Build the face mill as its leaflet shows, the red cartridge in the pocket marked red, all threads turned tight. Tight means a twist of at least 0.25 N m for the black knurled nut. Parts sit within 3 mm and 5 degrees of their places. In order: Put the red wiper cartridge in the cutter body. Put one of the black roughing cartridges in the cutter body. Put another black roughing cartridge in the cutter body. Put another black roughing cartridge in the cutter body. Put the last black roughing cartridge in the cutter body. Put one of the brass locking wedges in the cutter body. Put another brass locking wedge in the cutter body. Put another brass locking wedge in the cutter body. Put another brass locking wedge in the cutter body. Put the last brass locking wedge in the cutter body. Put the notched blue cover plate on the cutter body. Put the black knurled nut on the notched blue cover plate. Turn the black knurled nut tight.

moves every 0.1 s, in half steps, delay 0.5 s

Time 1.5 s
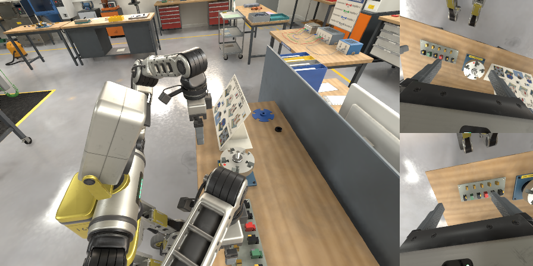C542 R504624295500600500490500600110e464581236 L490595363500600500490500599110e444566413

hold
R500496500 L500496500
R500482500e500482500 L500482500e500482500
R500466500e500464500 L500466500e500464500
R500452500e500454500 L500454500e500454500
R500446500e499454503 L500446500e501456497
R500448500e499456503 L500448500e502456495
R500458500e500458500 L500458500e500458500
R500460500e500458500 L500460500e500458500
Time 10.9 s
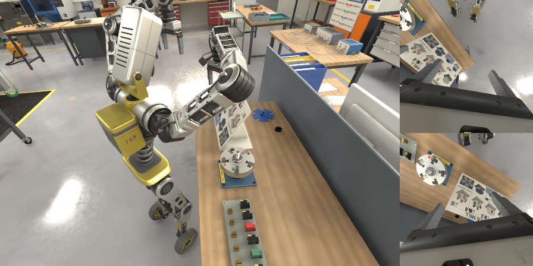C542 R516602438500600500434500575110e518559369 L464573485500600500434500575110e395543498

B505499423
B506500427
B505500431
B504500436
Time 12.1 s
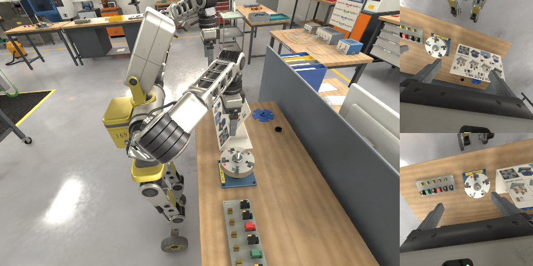C542 R516602376500600500493500600110e475559319 L504573445500600500492500600110e458543496

L499500503 B500500492
hold
hold
R501500502
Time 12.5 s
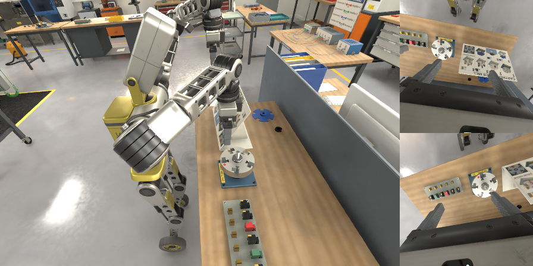C542 R512602367500600500503500600110e465559314 L507573436500600500503500600110e467543492

hold
hold
L500500500
hold
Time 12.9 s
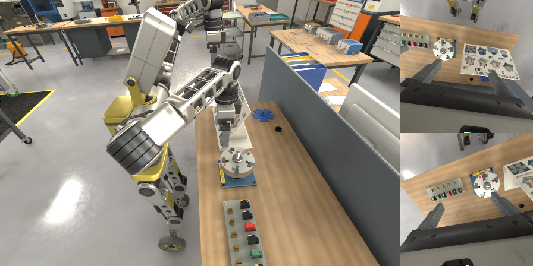C542 R511601365500600500505500600110e463559313 L507573435500600500505500600110e470543491

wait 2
R504504498
R510510497502498499500
R518518495503496501500e516520492
R525528491504494500500e525530487
R533536489504492500500e527538483
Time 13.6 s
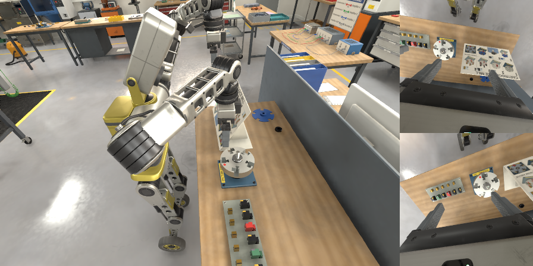C542 R511602365500600500505500600110e463559313 L507573435500600500505500600110e470543491

R537544485506492499500e529542482
R541552483506492499500e529552478
R542560477506494499500e528558476
R544568472506494499500e524564476
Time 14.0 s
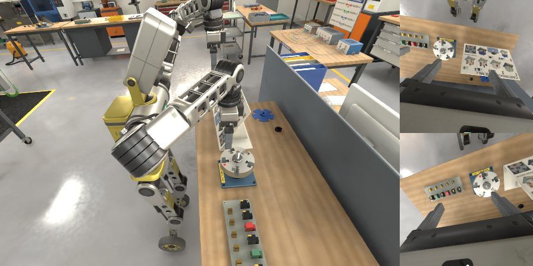C542 R514604365500600501503499600110e464561312 L507573435500600500505500600110e470544491

R543576466506494499500e518570474
R540582461505496497500e514574475
R535586454e506574474
R530590450e500572475
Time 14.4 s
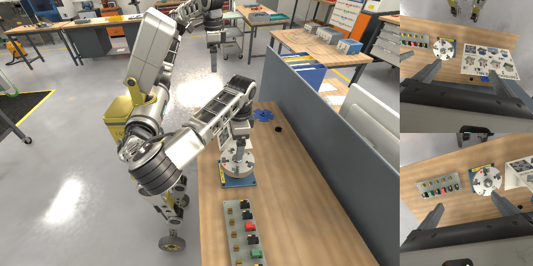C542 R522614361500600506497494600110e470570308 L507573435500600500505500600110e470543491

R523590445499500498500e495568478
R516588441497500499500e489566479
R508586439495502498500e482560480
R502582440493502499500e482554483
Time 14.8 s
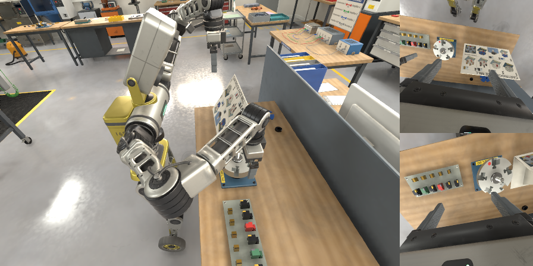C542 R531631353501600510494490599110e475584303 L507573435500600500505500600110e470544491

R497574443494502501500e477546483
R493564445494502501500e477538487 Le499500498
R492554450494502501500e478532489
R490542460494502501500e485522492
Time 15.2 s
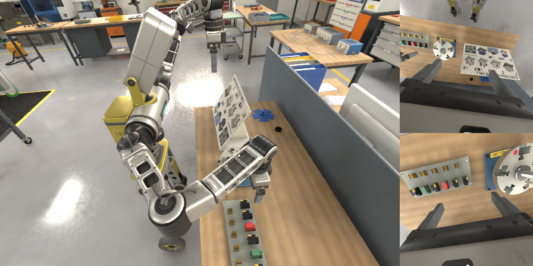C542 R535650341501600509494492599110e474599298 L507573435500600500505500600110e470543491

R491532471494502501500e488518495
R494520480496500500500
R497510490
hold
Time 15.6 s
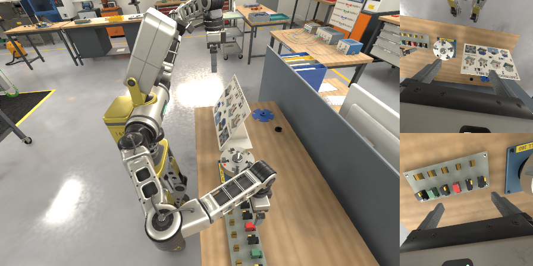C542 R534665329501600504495496600110e470609295 L507573435500600500505500600110e470543491

hold
hold
R498508501500500500474
R498520501500500500460
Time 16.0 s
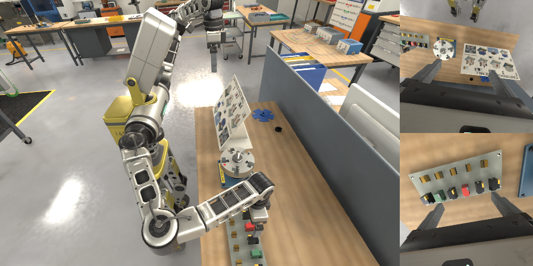C542 R532671323500600500496500600110e467613294 L507573435500600500505500600110e470543491

R498546501500500500460
R500568500500500500462
R500574500
R500562500
R502540499
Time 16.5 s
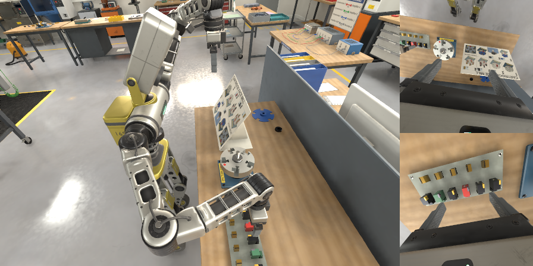C542 R532672323500600500496500600087e466614293 L507573435500600500505500600110e470543491

R500520500
R500508500
hold
hold
